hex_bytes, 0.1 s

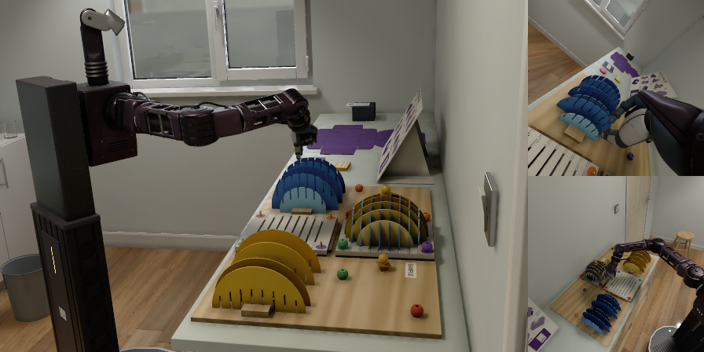R 80 466 1688, 3 100 9, 30 -9 95, 3, tips 19 26 105, 18 51 105, 5 33 54, -8 32 49, -18 32 46. Base. Camera 683, -2 30 95, 100 6 0

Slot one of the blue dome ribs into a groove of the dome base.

800800800800800800F5B80080080080080080080080080080080080080080080083B83C852
